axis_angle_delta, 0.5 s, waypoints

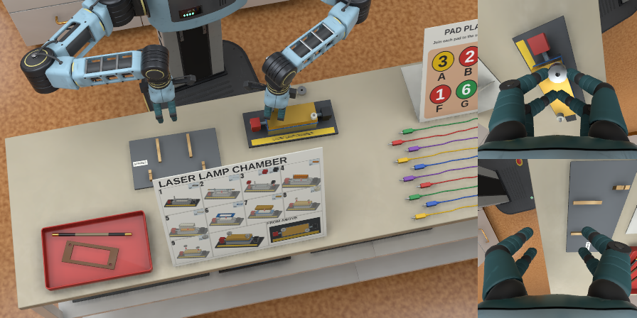R 350 -200 937, 0 0 -100, 98 -21 0, 70, tips 19 -43 131, 19 43 131, -19 43 131, -19 -43 131. L 455 84 892, -1 0 -100, -85 53 1, 21, tips 19 19 130, 19 -18 130, -19 -6 126, -19 6 126. Base. Camera 1239 -310 2625, -36 13 -92, 36 93 -1

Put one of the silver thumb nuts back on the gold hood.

right position: 0.0 -0.1 0.0; rotation: 0.04 -0.99 0.13 0.2; gripper: 6.9; thumb: 0.0 0.0 0.0; index: 0.0 0.0 0.0; middle: 0.0 0.0 0.0; ring: 0.0 -0.1 0.0
left position: 0.5 -0.4 -0.1; rotation: -0.01 -0.02 -1.00 20.8; gripper: 0.6; thumb: 0.0 -1.4 -0.5; index: 0.0 2.4 -1.1; middle: 0.0 0.8 -0.4; ring: 0.0 -0.8 -0.4
base: 0.1 -0.1 0.1
